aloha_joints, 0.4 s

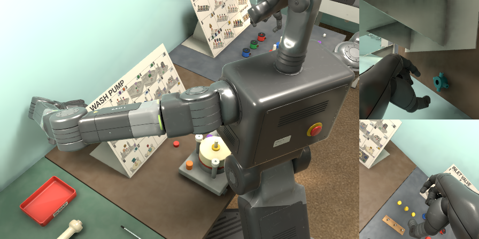R joints 108 73 -99 118 95 -58 6, 419 -250 1141, 0 0 -100, 77 64 0, 41, tips 14 8 118, 15 85 118, 6 44 74, -10 40 66, -21 39 59. L joints 63 68 -91 58 150 -61 -148, 473 469 896, 53 -9 -85, 16 99 0, 30, tips 15 -16 124, 15 -78 126, 6 -43 75, -10 -40 66, -21 -39 60. Torso joints 392. Base. Camera -564 542 1927, 63 -29 -72, -41 -91 1
[1.104, 1.179, -1.595, 1.020, 2.616, -1.060, -2.587, 0.31, 0.015, -0.016, 0.124, 0.015, -0.078, 0.126, 0.006, -0.043, 0.075, -0.010, -0.040, 0.066, -0.021, -0.039, 0.060, 1.891, 1.268, -1.726, 2.062, 1.654, -1.015, 0.112, 0.43, 0.014, 0.008, 0.118, 0.015, 0.085, 0.118, 0.006, 0.044, 0.074, -0.010, 0.040, 0.066, -0.021, 0.039, 0.059, 0.392, 0.000, 0.000, 0.000]

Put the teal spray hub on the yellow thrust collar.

[1.034, 1.142, -1.521, 0.989, 2.587, -1.049, -2.590, 0.31, 0.015, -0.016, 0.124, 0.015, -0.079, 0.126, 0.006, -0.043, 0.075, -0.010, -0.041, 0.066, -0.021, -0.039, 0.060, 1.893, 1.267, -1.725, 2.062, 1.655, -1.017, 0.112, 0.42, 0.014, 0.008, 0.117, 0.015, 0.085, 0.118, 0.006, 0.043, 0.075, -0.010, 0.040, 0.066, -0.021, 0.039, 0.059, 0.391, 0.000, 0.000, 0.000]
